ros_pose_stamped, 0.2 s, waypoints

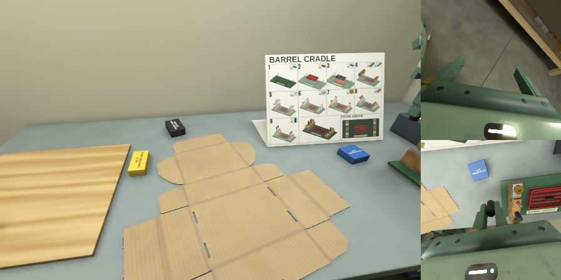R 499 -600 1041, 0 0 -100, 0 -100 0, 17. L -112 357 384, -86 -8 -51, -27 91 31, 110. Base. Head -14 34. Camera 223 -24 1238, 80 -20 -57, -25 -97 0
right_pose: {position: {x: 0.4993, y: -0.5999, z: 1.0411}, orientation: {x: 1.000, y: 0.000, z: 0.001, w: 0.001}}
right_gripper: {position: 0.0168}
left_pose: {position: {x: -0.1122, y: 0.3566, z: 0.3840}, orientation: {x: 0.198, y: -0.845, z: -0.068, w: 0.491}}
left_gripper: {position: 0.1100}
base: {forward: 0.0000, left: 0.0000, turn_left: 0.000}
head: {pan: -0.249, tilt: 0.599}

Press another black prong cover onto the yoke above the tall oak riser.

right_pose: {position: {x: 0.4984, y: -0.5988, z: 1.0423}, orientation: {x: 1.000, y: 0.000, z: 0.001, w: 0.003}}
right_gripper: {position: 0.0005}
left_pose: {position: {x: -0.1126, y: 0.3572, z: 0.3833}, orientation: {x: 0.198, y: -0.846, z: -0.068, w: 0.491}}
base: {forward: 0.0047, left: -0.0309, turn_left: -0.072}
